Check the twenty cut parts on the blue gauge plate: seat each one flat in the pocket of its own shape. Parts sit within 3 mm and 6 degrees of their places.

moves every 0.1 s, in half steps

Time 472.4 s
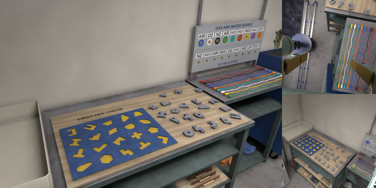C526 R717578546500600500452500587176e767422466

hold
B502500500
B506500500
B512499500
B519499500
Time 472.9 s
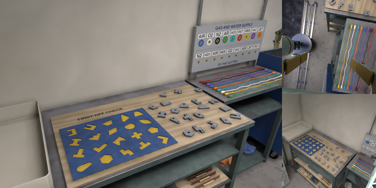C526 R716578545500600500452500588176e765422465

B525499501
B531499501
B537499501
B543499500
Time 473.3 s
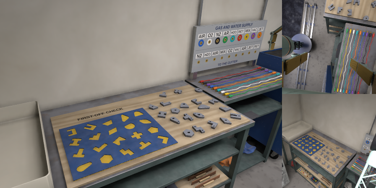C526 R705578539500600500451500587176e755422460

B548498500
B552497501
B557498501
B561498501
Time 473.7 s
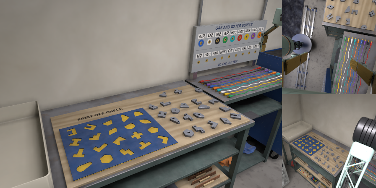C526 R685578530500600500451500587176e736422450

B564497501
B567497501
B569498501
B572497501
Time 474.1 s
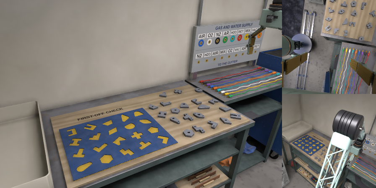C526 R661578517500600500451500587176e711422438

B573496501
B573497501
B573497501
B573496501
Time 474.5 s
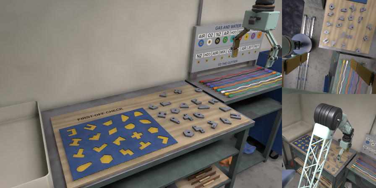C526 R634578503500600500451500587176e684422424

B573497501
B571497501
B569496501
B566497501
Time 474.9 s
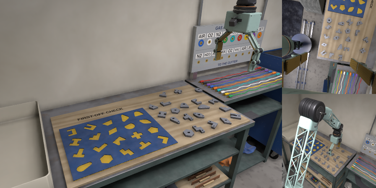C526 R607578490500600500451500587176e658422411

B563498501
B560497501
B556496501
B551497501
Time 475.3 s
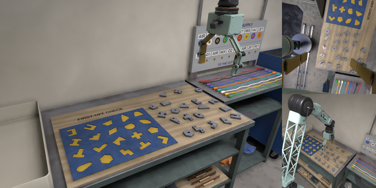C526 R584578478500600500450500587176e636422399

B546498501
B541498501
B535498501
B529499500
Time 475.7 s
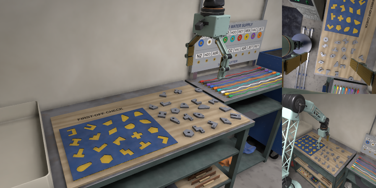C526 R569578470500600500450500587176e620422391

B523499500
B517499500
B511499500
hold
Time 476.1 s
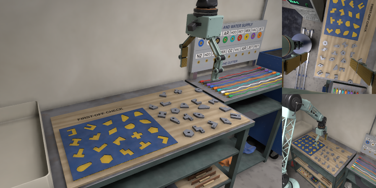C526 R562578466500600500450500587176e613422388

hold
hold
hold
hold
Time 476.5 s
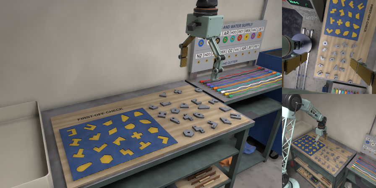C526 R562578466500600500450500587176e613422388

hold
R499502502
R496504505
R491514514
R484526522
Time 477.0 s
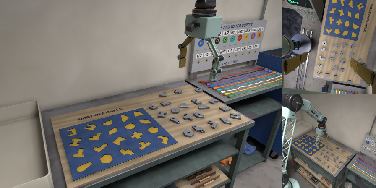C526 R561580468500600500450500587176e612423389

R477546534500502500500
R472558541
R469564544
R469564544
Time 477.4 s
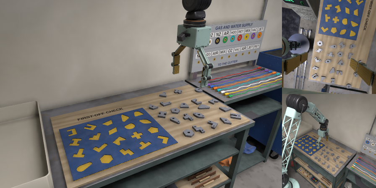C526 R554592476501600499451501587176e605430400

R474554537
R481542529
R489524517504502501500
R494510511
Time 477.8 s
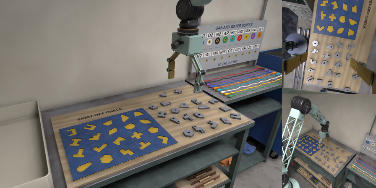C526 R551599481501600499452501587176e599436408

R497502503
hold
hold
hold
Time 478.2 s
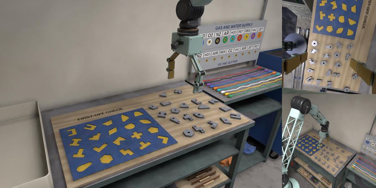C526 R550599481500600500452500588176e599436408

R499514502500500500460
R500530506500500500460
R498550516500502500460
R499558527499504502460
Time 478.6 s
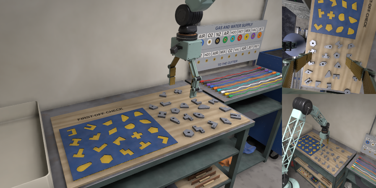C526 R550606483500600500452500588140e597439411

R496568539499506502460
R495572547500508500460
R495572549502510501460
R497572550502508501460
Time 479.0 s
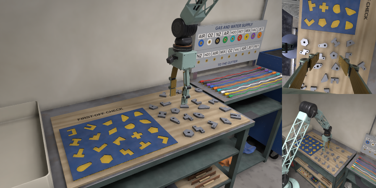C526 R549621493500600499458501591083e592449424

R497570542502506501469
R496566535504506501500
R497554520
R500540511504502501500
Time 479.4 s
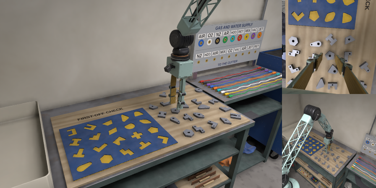C526 R548634499500600499461501592059e588459433

R500524504
R500510500
R500502500
hold
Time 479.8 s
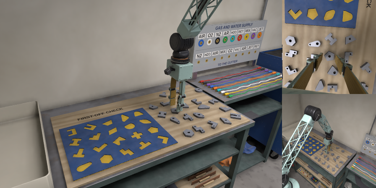C526 R548636499500600500461500592059e587461435

hold
hold
R500508500
R500516500500502500500
R500522500
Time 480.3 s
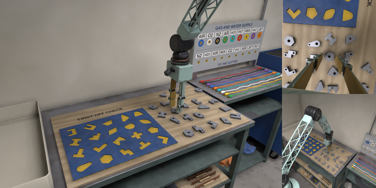C526 R548638499500600500461500592059e587462435

R500520500
R500514500
R500508500500500500481
hold
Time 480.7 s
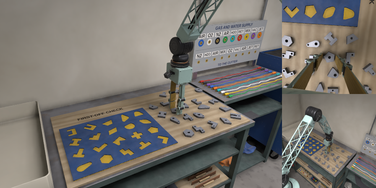C526 R548641499500600500462500592059e586464437

hold
hold
hold
hold
R500498500
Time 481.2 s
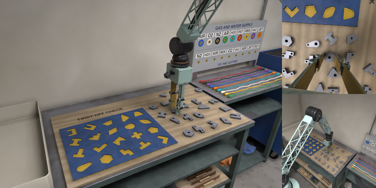C526 R548641499500600500462500592048e586464437

R500492500
R500482500
R497464497
R491452490500496500500
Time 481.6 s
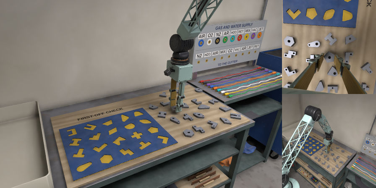C526 R548636499500600500461500592048e587461435

R476458472500490500500
R462474454500482500500
R445490431499474497500
R431496415498468499500
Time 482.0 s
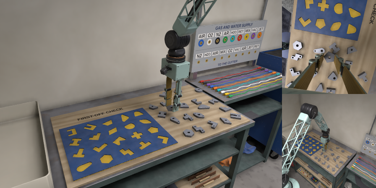C526 R539631488500600500448500586048e584456427

R423498408498466499500
R424500406497466501500
R424500406497466501500
R427500409497466501500
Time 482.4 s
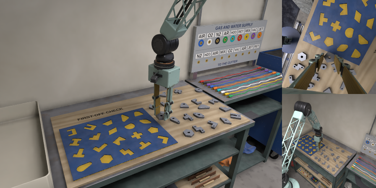C526 R524631468501600501429500570048e574453416

R437504423497470501500
R452512440497478503500
R471524464497486503500
R485528482
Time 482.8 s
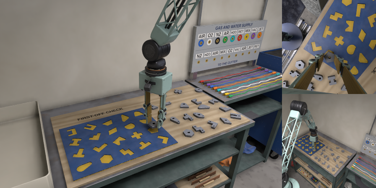C526 R516634456501600501419500559048e566454409

R495524496
R500516500497500501500
hold
hold
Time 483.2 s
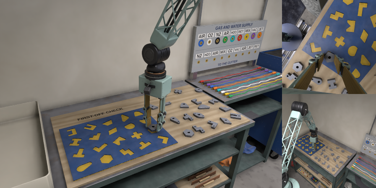C526 R516637456500600500419500559048e565456411

hold
hold
R500502500
R500506500
R500510500
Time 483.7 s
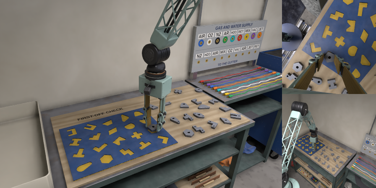C526 R516638456500600500419500559048e565456411

R500510500
R500506500
R500506500
hold
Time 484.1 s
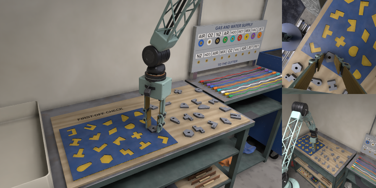C526 R516640456500600500419500559048e564457411

R500502500
hold
hold
R500500500500500500510
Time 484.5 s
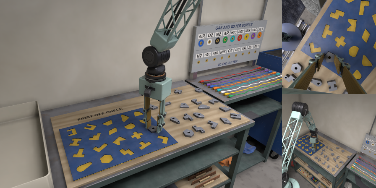C526 R516640456500600500419500559048e564458412

R500500500500500500508
hold
hold
hold
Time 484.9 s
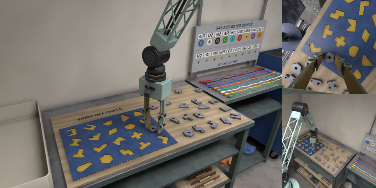C526 R516640456500600500419500559056e564458412

hold
R500496500
R500488500
R503476499
R507464498
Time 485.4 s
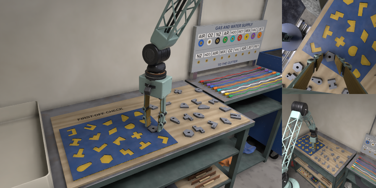C526 R516637456500600500419500559056e565456411

R523466496500502500500
R546480491500504500500
R574494485500508500500
R597498480500512500500
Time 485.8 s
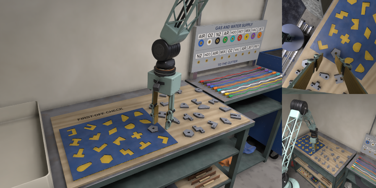C526 R527633454499600500422499562056e572450409

R611500477498512499500
R615500478499512497500
R606500479499512497500
R588498481499510497500
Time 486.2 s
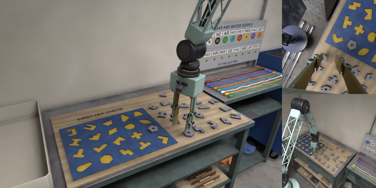C526 R549633451498600501428498569056e584444409

R561504486500508496500
R532510493
R514514497
R504514501
